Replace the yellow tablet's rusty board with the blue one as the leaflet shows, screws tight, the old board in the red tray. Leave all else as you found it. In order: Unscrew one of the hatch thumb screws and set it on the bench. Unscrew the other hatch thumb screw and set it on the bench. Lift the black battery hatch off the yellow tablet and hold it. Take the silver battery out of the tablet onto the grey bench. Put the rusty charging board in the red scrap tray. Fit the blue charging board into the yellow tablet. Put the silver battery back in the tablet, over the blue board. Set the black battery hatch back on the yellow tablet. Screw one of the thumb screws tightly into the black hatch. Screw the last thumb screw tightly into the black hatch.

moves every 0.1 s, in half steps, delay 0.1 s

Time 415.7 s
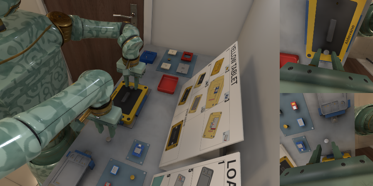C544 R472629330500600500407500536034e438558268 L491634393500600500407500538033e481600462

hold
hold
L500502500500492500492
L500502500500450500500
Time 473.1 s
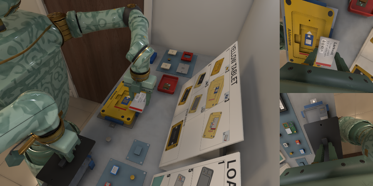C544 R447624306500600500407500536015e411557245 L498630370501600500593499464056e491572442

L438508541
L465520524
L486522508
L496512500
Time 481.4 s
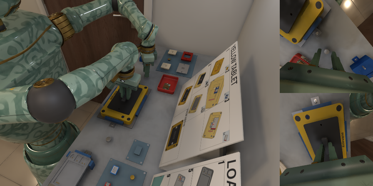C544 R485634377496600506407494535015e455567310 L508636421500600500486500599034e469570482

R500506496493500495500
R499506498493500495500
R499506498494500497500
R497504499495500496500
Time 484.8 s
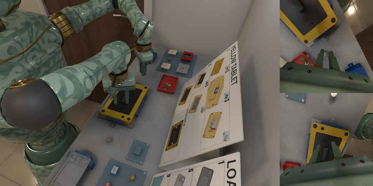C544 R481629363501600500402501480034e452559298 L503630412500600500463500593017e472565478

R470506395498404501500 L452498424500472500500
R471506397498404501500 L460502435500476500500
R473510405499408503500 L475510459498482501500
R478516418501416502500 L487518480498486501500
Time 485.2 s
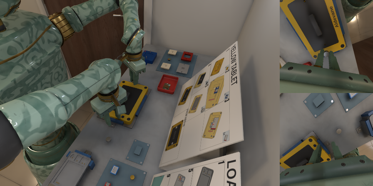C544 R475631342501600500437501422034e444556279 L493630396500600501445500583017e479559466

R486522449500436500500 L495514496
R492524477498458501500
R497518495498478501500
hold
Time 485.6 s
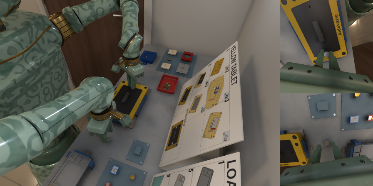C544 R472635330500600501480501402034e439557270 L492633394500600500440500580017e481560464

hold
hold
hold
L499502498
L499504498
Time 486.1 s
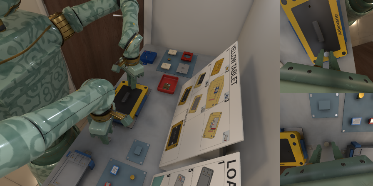C544 R472636330500600500483500401034e439557270 L492633394500600500440500580017e481560464

L499506498
L500506500
L498504501
L498502501
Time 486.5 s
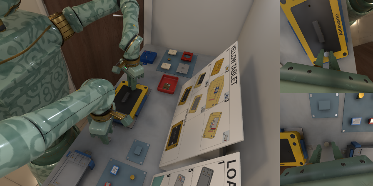C544 R472636330500600500483500401034e439557270 L492634393500600500440500580017e481561463

hold
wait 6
L498502501
L498506501500508500500
L500504500500550500500
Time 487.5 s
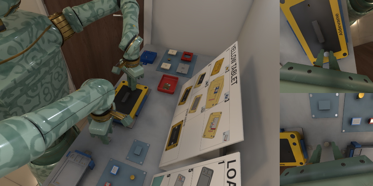C544 R472636330500600500483500401034e439557270 L492635393500600500440500580017e481561463

L500500500499594498500
L500498500497620499500
L500498500497626499500
L500498500496626497500
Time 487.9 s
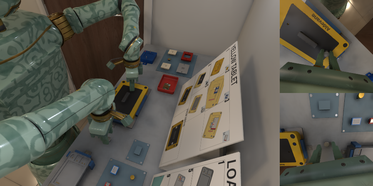C544 R472636330500600500483500401034e439557270 L492635393499600501502499600017e482565464

L500498500496626497500
L500498500497624499500
L500498500497626499500
L500498500497626499500
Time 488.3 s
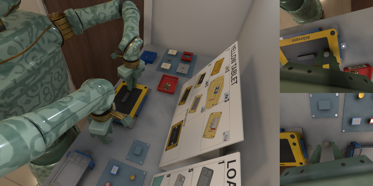C544 R472636330500600500483500401034e439557270 L492635393500600501579500561017e482570465

L500498500497626499500
L500498500496624500500
L500498500496624500500
L501498502497626499500
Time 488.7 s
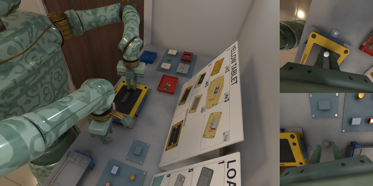C544 R472636330500600500483500401034e439557270 L491635393500600500597500475017e482576465

L501498502497626499500e499518503
L503498501496626497500
L503498501496626497500
L503498501498624496500
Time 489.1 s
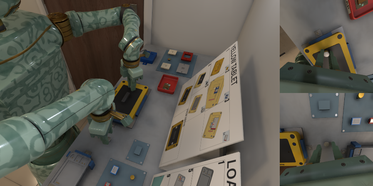C544 R472636330500600500483500401034e439557270 L491635393499600500541500409017e482581466

L503498501498624496500
L503498501496626497500
L503498501496626497500
L503498501496626497500
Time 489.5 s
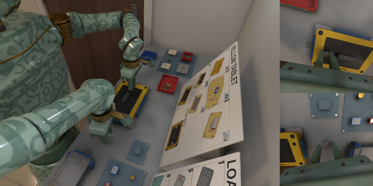C544 R472636330500600500483500401034e439557270 L491635393499600500454500411017e482586465

L503498501496626497500
L503498501497626499500
L503498501497618499500
L503498501497576499500
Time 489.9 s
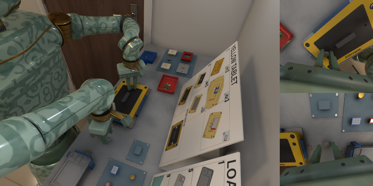C544 R472636330500600500483500401034e439557270 L491635393500600500402500480017e482592465

hold
L503496501500504500500
L503496501500500500500
hold
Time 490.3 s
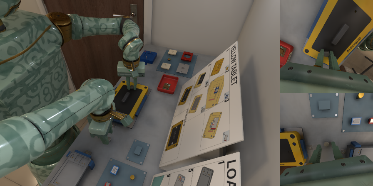C544 R472636330500600500483500401034e439557270 L491635393500600500400500503017e481594464

hold
L500500500500500500500
hold
hold
hold
L500500500500500500500
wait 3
L500500500500490500510
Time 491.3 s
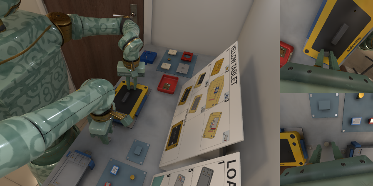C544 R472636330500600500483500401034e439557270 L491635393500600500400500504017e481594464

L500498500500446500500
L500498500501400502500
L500498500503378501500
L498498501503376501500
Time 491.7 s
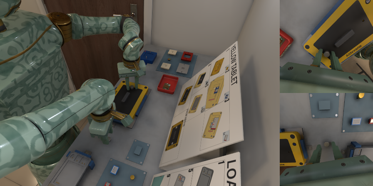C544 R472636330500600500483500401034e439557270 L492635393500600500405500469027e482591465

L498496501503374501500
L498496501501374502500
L499496498500374500500
L499498498503376501500
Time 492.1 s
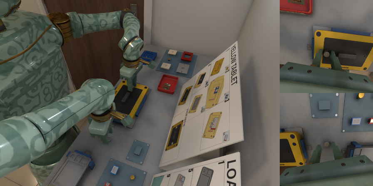C544 R472636330500600500483500401034e439557270 L492635393500600500465500406027e482585466

L497498499503376501500
L497498499503374501500
L498498501501374502500
L500500500501376502500
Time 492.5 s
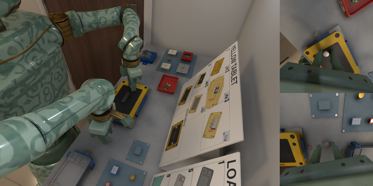C544 R472636330500600500483500401034e439557270 L492635393500600500551500414027e482579466

L500500500503376501500
L497498499503374501500
L497498499503374501500
L498500501501376502500
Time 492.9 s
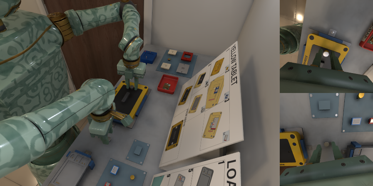C544 R472636330500600500483500401034e439557270 L492635393500600500599500486027e482574465

L500500500501376502500
L500498500501374502500
L499498498503374501500
L497498499503374501500
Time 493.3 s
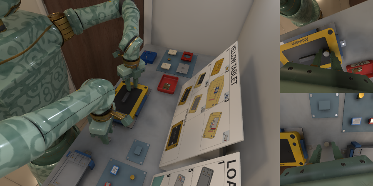C544 R472636330500600500483500401034e439557270 L492635393500600500572500569027e482569465

L497498499503374501500
L498498501501374502500
L500498500501374502500
L500500500501382502500
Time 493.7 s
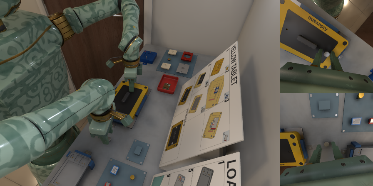C544 R472636330500600500483500401034e439557270 L492635393500600500491500600027e482563463

L499500498501426502500
L498500501500478500482
L498498501499546498500
L502498499499596498500
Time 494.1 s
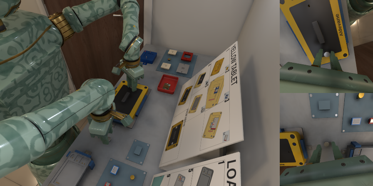C544 R472636330500600500483500401034e439557270 L491635393500600500441500581017e481560463

L502498499497622499500
L502498499496626497500
L502498499496626497500
L502498499496626497500
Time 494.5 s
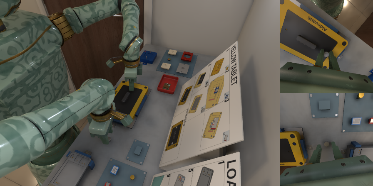C544 R472636330500600500483500401034e439557270 L491635394499600501513499599017e482565464

L502498499496626497500
L501498497495626498500
L501498497496626500500
L502498499497626499500
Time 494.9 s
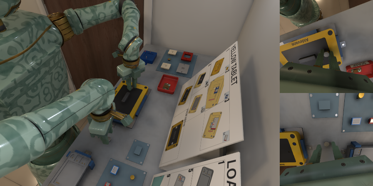C544 R472636330500600500483500401034e439557270 L491635394500600501586500552017e482571465

L502498499497626499500
L502498499497626499500
L501498497495628498500
L499496498495628498500
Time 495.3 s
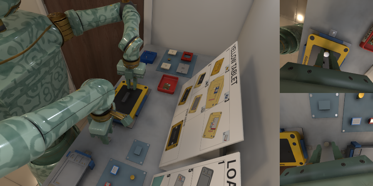C544 R472636330500600500483500401034e439557270 L492635394500600501594501465017e482576465

L500496500497626499500
L500498500499624498500
L500496500496624497500
L500496500496626497500
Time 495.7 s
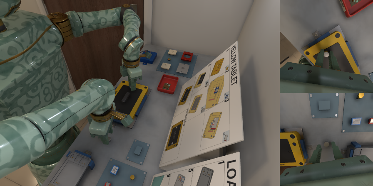C544 R472636330500600500483500401034e439557270 L492635393500600501531501405017e482582465

L500496500497626499500
L500496500497626499500
L500496500497626499500
L500496500496626497500
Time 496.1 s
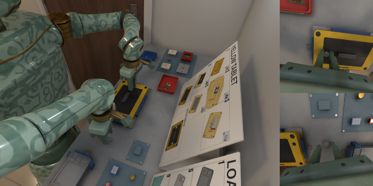C544 R472636330500600500483500401034e439557270 L492635393500600501445500417017e482587465

L501496502495626498500
L501496502497618499500
L501496502500576500500
hold
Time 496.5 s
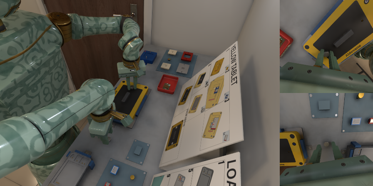C544 R472636330500600500483500401034e439557270 L491635393500600500401500490017e482593464

L501498502500504500500
hold
hold
L500500500500500500500
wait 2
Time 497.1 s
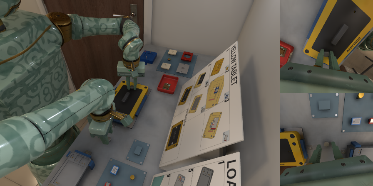C544 R472636330500600500483500401034e439557270 L491635393500600500400500504017e482594464

hold
L500500500500500500500
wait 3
L500500500500490500510
L501498502500446500509
L501496502501400502500
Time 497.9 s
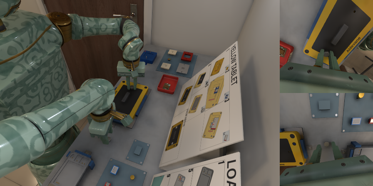C544 R472636330500600500483500401034e439557270 L491635393500600500400500502027e482594464

L498496501503378501500
L498498501503376501500
L498500501503374501500
L498500501501374502500
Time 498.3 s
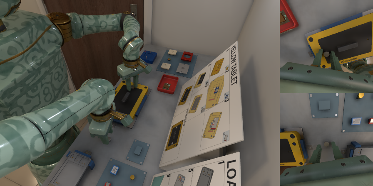C544 R472636330500600500483500401034e439557270 L492635393500600500427500432026e482588465

L499498498502374499500
L499498498503374501500
L497498499501374502500
L498498501501374502500
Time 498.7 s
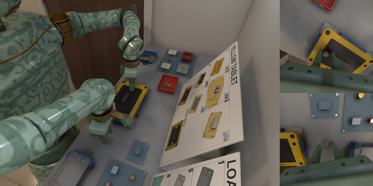C544 R472636330500600500483500401034e439557270 L492635393500600500508500400026e482582465

L498498501503376501500
L500500500503376501500
L499500498503374501500
L497498499503374501500
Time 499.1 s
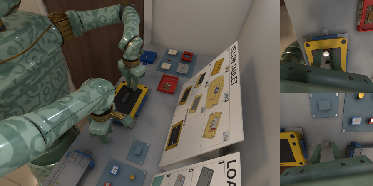C544 R472636330500600500483500401034e439557270 L492635393500600500583500444026e482577466

L498498501501374502500
L498498501501374502500
L500500500501374502500
L499500498503374501500
